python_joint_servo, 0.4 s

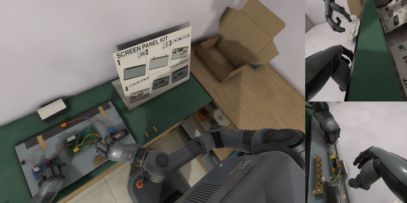R joints 19 12 -76 110 -49 -55 37, 408 188 112, 76 13 -63, 34 75 57, 42, tips 16 18 124, 26 76 124, 6 76 125, -13 41 66. L joints -25 25 29 106 124 -61 -142, 458 401 41, 95 -8 -30, -7 89 -45, 3, tips 14 -32 107, 25 -58 109, 6 -45 63, -14 -43 56. Torso joints 617. Base. Camera 280 196 733, 27 -38 -89, -54 -82 18
right.servo_j([0.327, 0.212, -1.324, 1.919, -0.858, -0.955, 0.646])
right.gripper.move(0.042)
right.move_thumb(0.016, 0.018, 0.124)
right.move_index(0.026, 0.076, 0.124)
right.move_middle(0.006, 0.076, 0.125)
right.move_ring(-0.013, 0.041, 0.066)
left.servo_j([-0.434, 0.444, 0.513, 1.854, 2.157, -1.072, -2.482])
left.gripper.move(0.003)
left.move_thumb(0.014, -0.032, 0.107)
left.move_index(0.025, -0.058, 0.109)
left.move_middle(0.006, -0.045, 0.063)
left.move_ring(-0.014, -0.043, 0.056)
torso.move(0.617)
base.move(0.000, 0.000, 0.000)

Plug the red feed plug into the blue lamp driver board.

right.servo_j([0.328, 0.211, -1.323, 1.917, -0.855, -0.954, 0.645])
right.gripper.move(0.041)
right.move_index(0.026, 0.076, 0.125)
left.servo_j([-0.420, 0.462, 0.506, 1.811, 2.184, -1.110, -2.507])
left.gripper.move(0.000)
left.move_thumb(0.021, -0.048, 0.100)
left.move_index(0.024, -0.042, 0.099)
left.move_ring(-0.013, -0.043, 0.056)
